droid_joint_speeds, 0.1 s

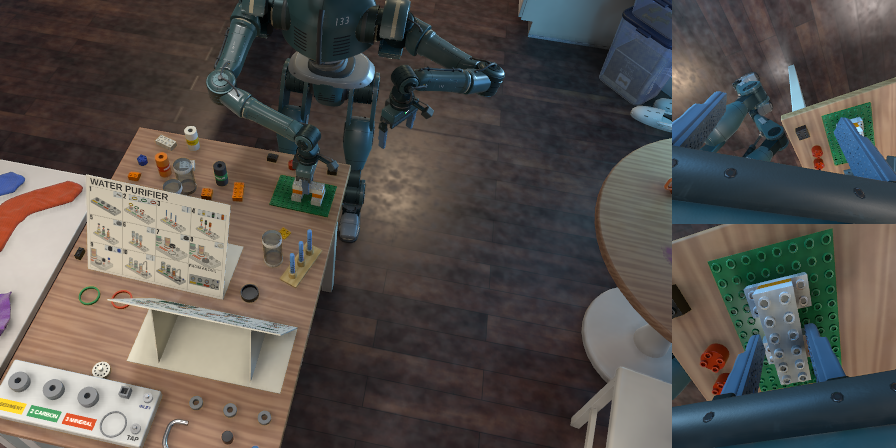R joints 76 7 -94 81 -103 82 -14, 450 33 61, 1 0 -100, 100 -3 1, 42. L joints 72 68 -57 127 95 -108 -66, 347 277 243, 0 0 -100, 83 -56 0, 110. Torso joints 375. Base. Camera 1658 308 1567, -58 -9 -81, -20 98 4

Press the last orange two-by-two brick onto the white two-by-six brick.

[0.00, 0.00, 0.00, 0.00, 0.00, 0.00, 0.00, 0.62, 0.00, 0.00, 0.00, 0.00, 0.00, 0.00, 0.00, 0.00, 0.000, 0.000, 0.000, 0.00]
